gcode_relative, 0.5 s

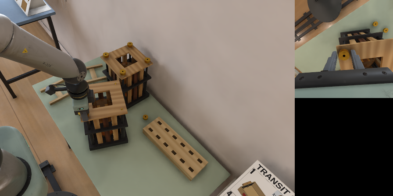R 362 59 277, 0 0 -100, 43 90 0, 36. Base. Camera 214 -436 985, 42 46 -78, 78 -62 6

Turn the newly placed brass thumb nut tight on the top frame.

G91 G1 X0.0 Y0.0 Z0.0 A-0.2 B-0.1 C59.2 S35.9
